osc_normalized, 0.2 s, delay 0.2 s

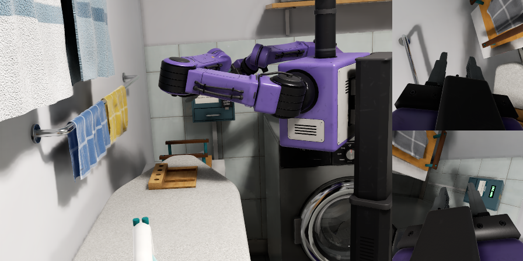R 521 -199 359, 80 -17 -58, 56 -12 82, 40. L 567 21 360, 80 -17 -57, -56 12 -82, 40. Base. Camera -442 1336 612, 58 -78 -23, -81 -58 -7

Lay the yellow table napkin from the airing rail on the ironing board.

[0.000, 0.000, 0.000, 0.000, 0.000, 0.000, 0.16, 0.000, 0.000, 0.000, 0.000, 0.000, 0.000, 0.14, 0.000, 0.000, 0.059]
